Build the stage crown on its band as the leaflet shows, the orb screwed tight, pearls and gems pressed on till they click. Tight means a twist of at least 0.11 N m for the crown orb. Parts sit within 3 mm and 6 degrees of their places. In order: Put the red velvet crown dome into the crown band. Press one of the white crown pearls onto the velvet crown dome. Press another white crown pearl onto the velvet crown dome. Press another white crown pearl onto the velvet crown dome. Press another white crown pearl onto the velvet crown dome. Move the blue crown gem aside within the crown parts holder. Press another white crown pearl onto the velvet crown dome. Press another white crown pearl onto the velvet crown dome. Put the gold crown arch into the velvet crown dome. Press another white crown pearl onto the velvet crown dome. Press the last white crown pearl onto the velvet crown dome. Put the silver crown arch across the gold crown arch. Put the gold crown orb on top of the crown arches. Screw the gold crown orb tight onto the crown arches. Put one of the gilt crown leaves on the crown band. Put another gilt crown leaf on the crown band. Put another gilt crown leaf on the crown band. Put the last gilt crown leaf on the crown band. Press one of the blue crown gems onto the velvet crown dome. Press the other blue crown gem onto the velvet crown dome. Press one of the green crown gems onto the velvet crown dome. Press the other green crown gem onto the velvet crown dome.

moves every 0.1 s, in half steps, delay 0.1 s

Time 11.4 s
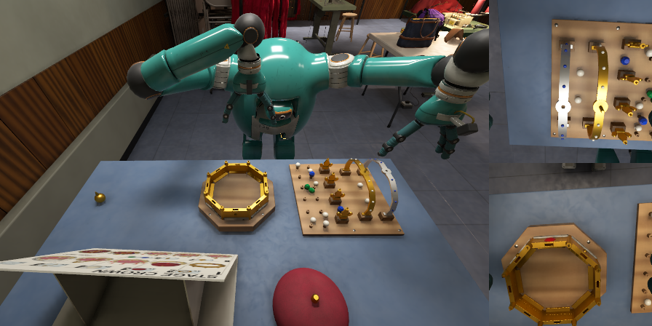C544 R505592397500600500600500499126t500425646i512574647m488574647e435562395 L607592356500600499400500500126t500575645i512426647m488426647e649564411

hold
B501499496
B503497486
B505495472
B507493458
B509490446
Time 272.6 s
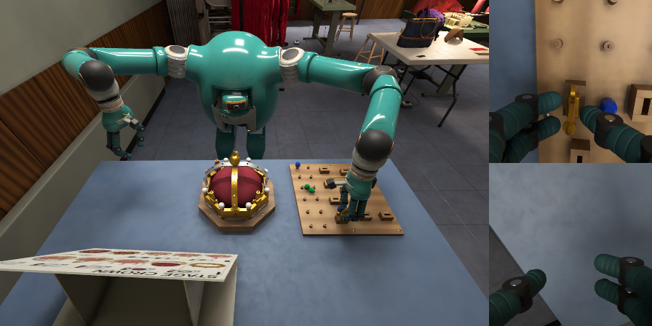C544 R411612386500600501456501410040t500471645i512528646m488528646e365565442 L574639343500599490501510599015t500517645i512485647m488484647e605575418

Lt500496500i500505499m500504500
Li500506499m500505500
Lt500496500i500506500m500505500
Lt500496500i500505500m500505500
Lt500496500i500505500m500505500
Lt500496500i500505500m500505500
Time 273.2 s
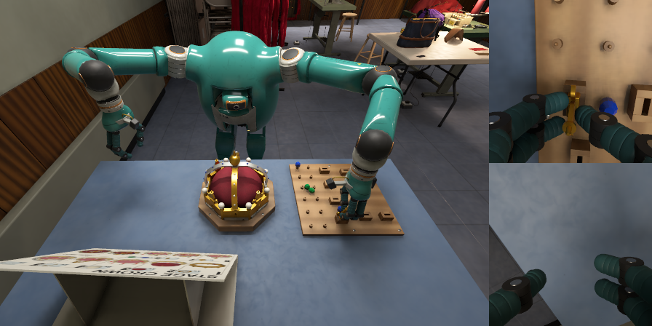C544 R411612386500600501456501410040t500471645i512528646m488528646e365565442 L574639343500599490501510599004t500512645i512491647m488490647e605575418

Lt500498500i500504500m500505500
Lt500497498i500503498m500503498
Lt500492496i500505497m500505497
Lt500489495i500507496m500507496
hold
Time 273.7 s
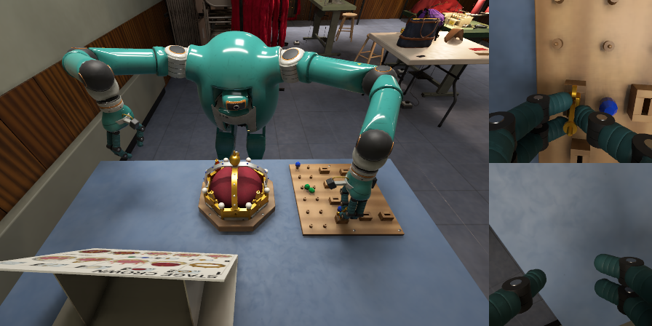C544 R411612386500600501456501410040t500471645i512528646m488528646e365565442 L574639343500599490501510599000t500510645i512493646m488493646e605575418

L500498500i500508497
L500482500
L498466501
L490460507500504500500
L478462515500508500500
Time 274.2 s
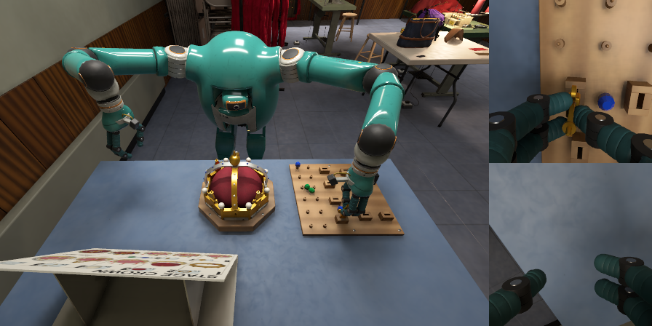C544 R411612386500600501456501410040t500471645i512528646m488528646e365565442 L574634343500599490502510599000t500509645i512493647m488493646e605573418

L454464528500516500500
L431466541502524499500
L415468551502530499500
L405470557500534500500e494482496
L403474561503534501500e486482489
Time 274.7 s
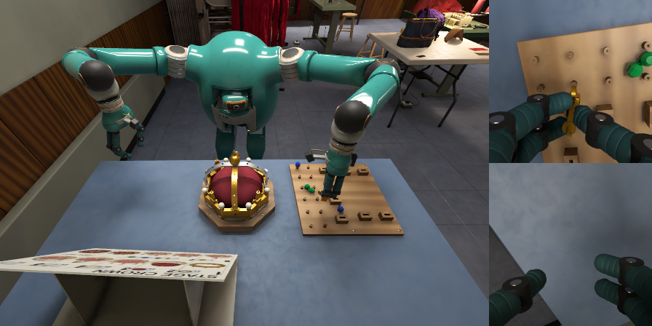C544 R411612386500600501456501410040t500471645i512528646m488528646e365565442 L557624354498599490522510597000t500509645i512493647m488493646e605570419

L403474561503534501500
L400474560501534502500
L401474562501534502500
L402474559501536502500
L405478557500534500500
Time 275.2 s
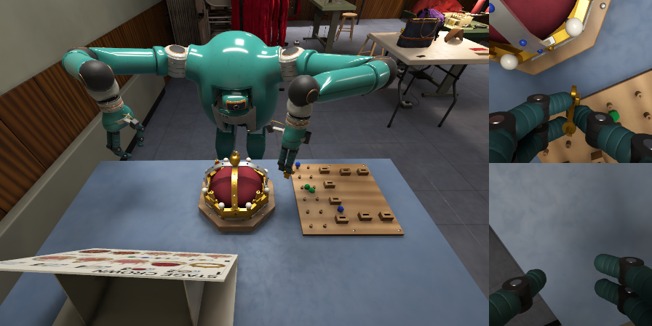C544 R411612386500600501456501410040t500471645i512528646m488528646e365565442 L530617371495599491552510585000t500509645i512493647m488493646e599566414

L417488550500528500500e457492469
L432500543501524502500e462492476
L452512529501518502500e471504480
L469520519500512500500e482510486
L485522509
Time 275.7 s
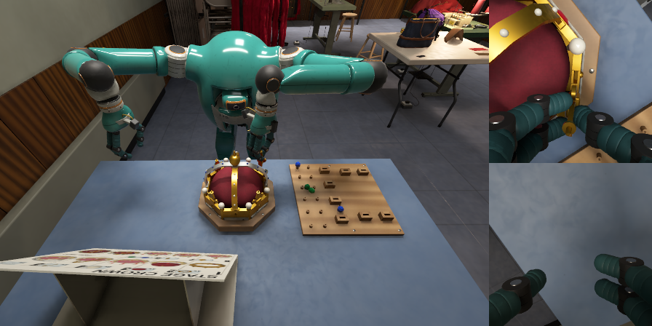C544 R411612386500600501456501410040t500471645i512528646m488528646e365565442 L512617383493599493570510571000t500509645i512493647m488493646e589565406

L494518505501502502500
L498514501
hold
hold
hold
L501502502500498500500
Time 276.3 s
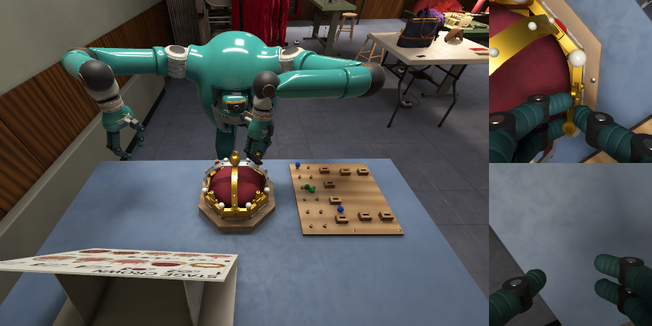C544 R411612386500600501456501410040t500471645i512528646m488528646e365565442 L510620383492599493571511569000t500509645i512493647m488493646e588567405

L499506503500496500500
L498510501502496499500
L498512501502496499500
L498510501
L498508501
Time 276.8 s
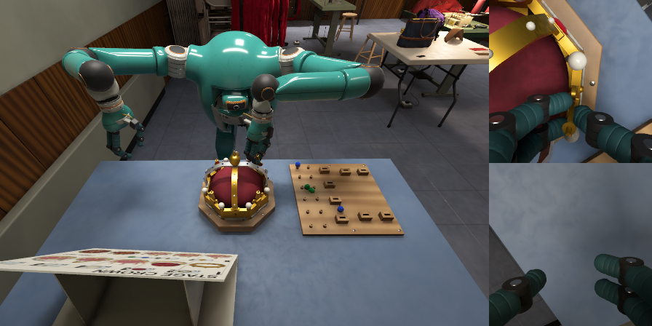C544 R411612386500600501456501410040t500471645i512528646m488528646e365565442 L510623384493600494569510572000t500509645i512493647m488493646e587568405

L498510501
L500510500
L500510500
L500508500
L500510500
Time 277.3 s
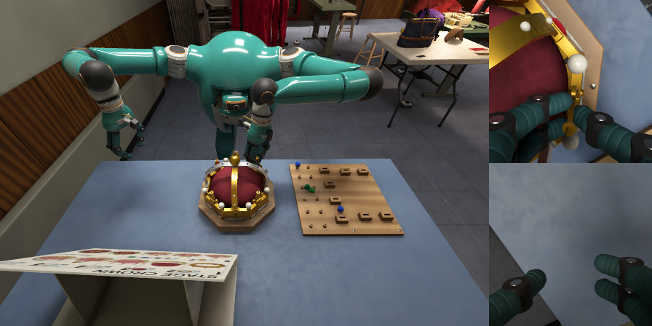C544 R411612386500600501456501410040t500471645i512528646m488528646e365565442 L510625384493600494569510572000t500509645i512493647m488493646e587569405

L500510500
L501510502
L501508502
L502508499
L500508500
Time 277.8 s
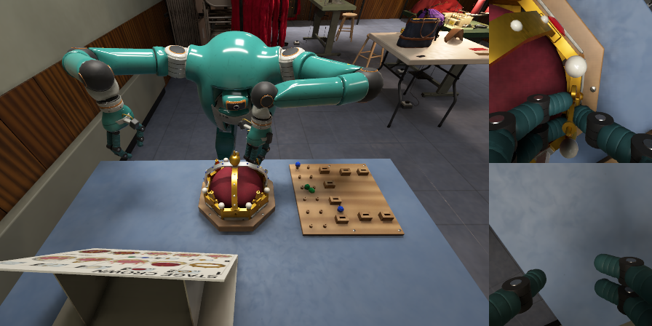C544 R411612386500600501456501410040t500471645i512528646m488528646e365565442 L510627384493600494569510572000t500509645i512493647m488493646e587571404

L500506500
L500500500
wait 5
Lt500495498i500504498m500503499
Lt500499500i500501500m500501500
Lt500502500i500498500m500498500
Lt500503500i500497500m500497500
Lt500504500i500496500m500496500
Lt500505500i500493500m500495500
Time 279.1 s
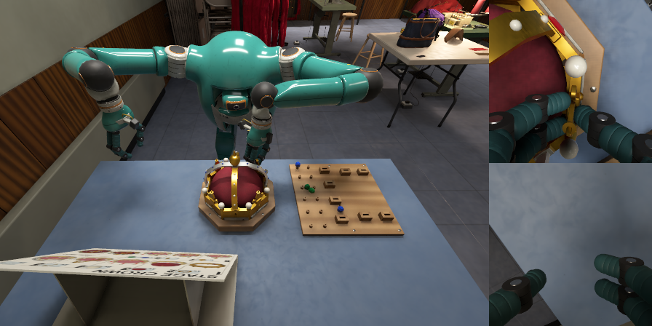C544 R411612386500600501456501410040t500471645i512528646m488528646e365565442 L510628384493600494569510572003t500511645i512492647m488491647e587571404

Lt500503500m500495500
Lt500502500i500496500
hold
hold
L500490500
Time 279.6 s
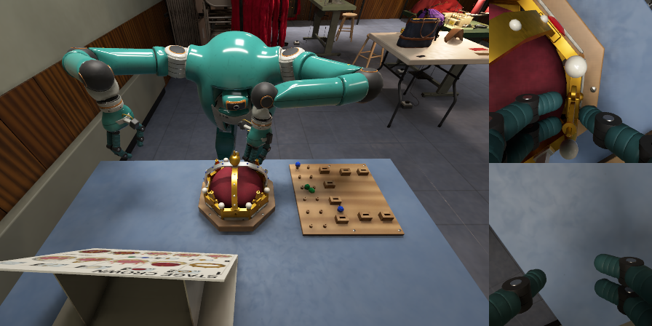C544 R411612386500600501456501410040t500471645i512528646m488528646e365565442 L510628384493600494569510572013t500516645i512485647m488485647e587571404

L500474500
L503460501500498500500t500505500i500495500m500495500
L505456502
L519468507502490499500
L535486514504480498500
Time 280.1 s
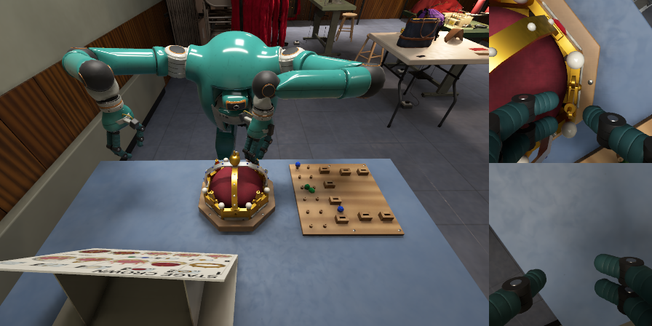C544 R411612386500600501456501410040t500471645i512528646m488528646e365565442 L511619384493600494568510573021t500520645i512481647m488481647e588568405

L560502525506468499500t500501500
L582516534506456499500
L596526541507448497500
L600532544506446495500e573488576
L595536542506448495500
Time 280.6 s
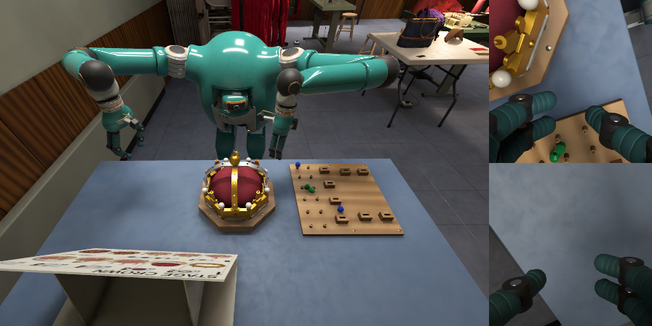C544 R411612386500600501456501410040t500471645i512528646m488528646e365565442 L531623393496600497536504593024t500521645i512480647m488480647e602566417

L582538534505454497500
L566540527505466497500
L544540519503476496500
L527536511501484497500
L514528507
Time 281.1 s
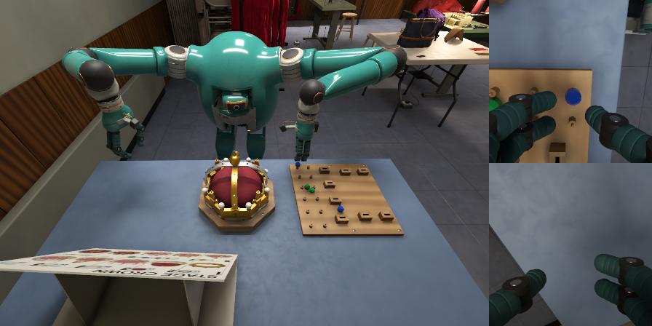C544 R411612386500600501456501410040t500471645i512528646m488528646e365565442 L549633400499600500502500600024t500521645i512480647m488480647e616565434

L505518502502498499500
hold
L500500500500500500500
hold
L500500500
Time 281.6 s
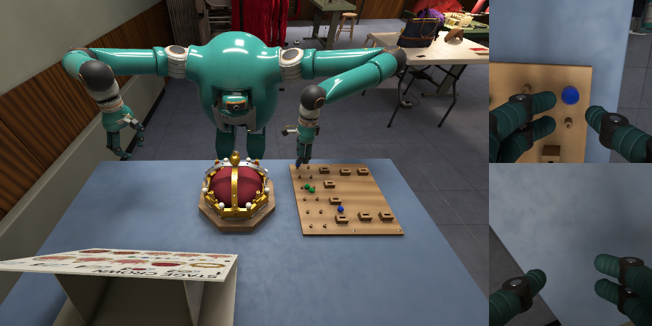C544 R411612386500600501456501410040t500471645i512528646m488528646e365565442 L551636401500600500501500600024t500521645i512480647m488480647e616566435

L498506501
L496518502
L496528502
L498532501
L498530501
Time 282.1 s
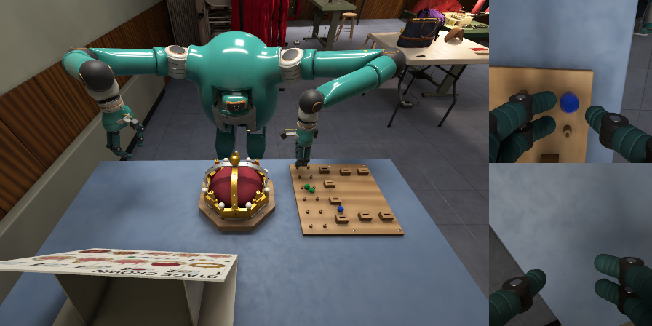C544 R411612386500600501456501410040t500471645i512528646m488528646e365565442 L550641401500600501501499600024t500521645i512480647m488480647e616567434

L498522501497500499500
L500514500
L500506500500500500500
hold
hold
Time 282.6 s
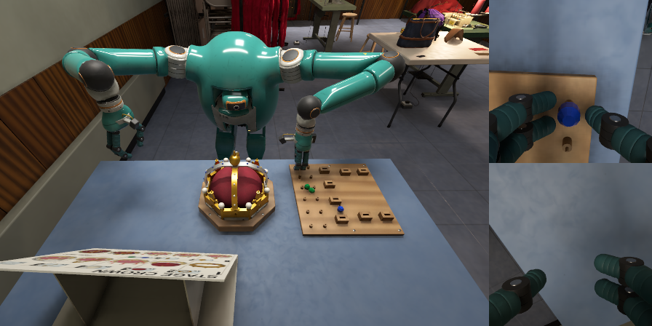C544 R411612386500600501456501410040t500471645i512528646m488528646e365565442 L550645401500600500501500600024t500521645i512480647m488480647e616569433

Lt500495500i500506500m500505500
hold
Lm500505500
Lt500495500i500506500m500505500
Lt500495500i500506500m500505500
Lt500500501i500506500m500505500
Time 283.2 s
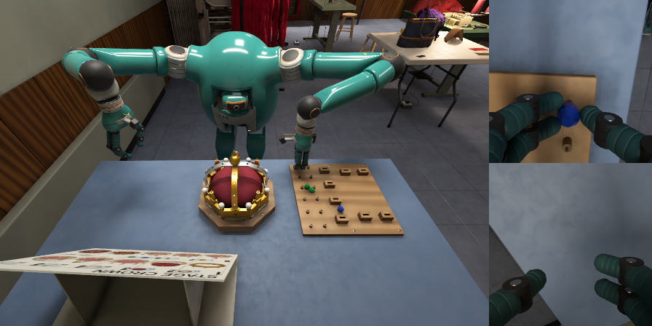C544 R411612386500600501456501410040t500471645i512528646m488528646e365565442 L550645401500600500501500600013t500516645i512486647m488485647e616569433

Lt500498499i500502499m500502499
Lt500493496i500504497m500505497
Lt500488494i500506496m500507496
Li500507497
Lt500490496m500508497
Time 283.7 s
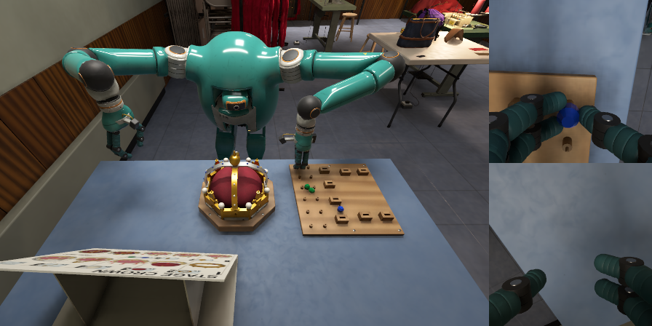C544 R411612386500600501456501410040t500471645i512528646m488528646e365565442 L550645401500600500501500600009t500514645i512489646m488487646e616569433

hold
hold
L500484500i500507497
L495468498
L476456496
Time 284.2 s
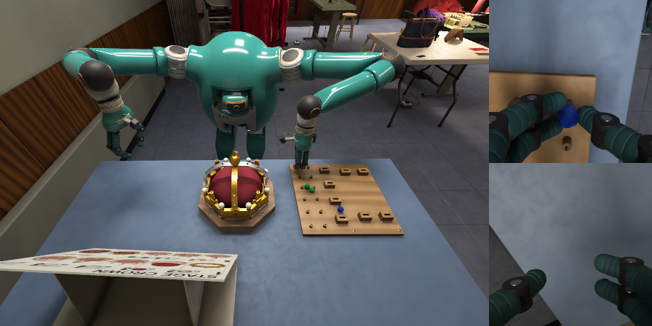C544 R411612386500600501456501410040t500471645i512528646m488528646e365565442 L550644401500600500501500600009t500514644i512489646m488487646e616569433

L456452490e474490464
L432448483
L415444478
L403444477
L399442477
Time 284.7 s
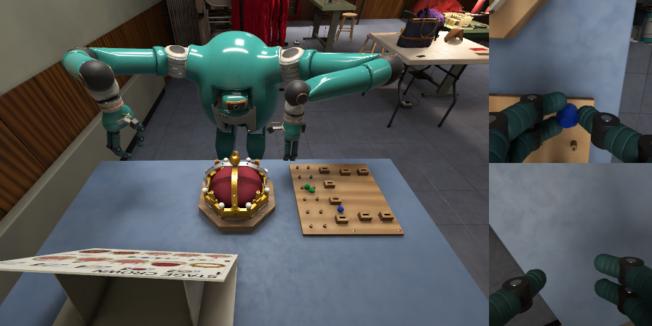C544 R411612386500600501456501410040t500471645i512528646m488528646e365565442 L536630398500600500501500600009t500514645i512489646m488487646e607567421

L399442477e412484431
L398442475e403476439
L399444477e401472449
L399444477
L403448477
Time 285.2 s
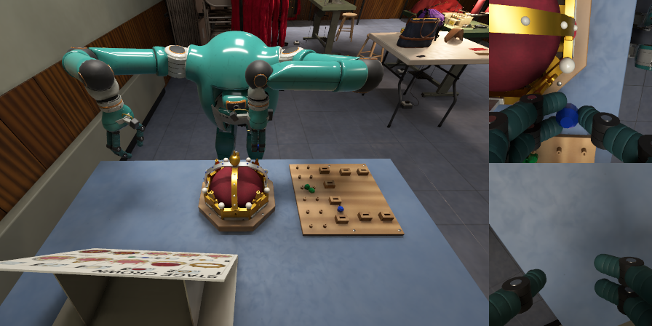C544 R411611386500600501456501410040t500471645i512528646m488528646e365565442 L508614392500600500501500600009t500514645i512489646m488487646e582562403

L403450477
L411468480
L425486482
L443508487
L460526490
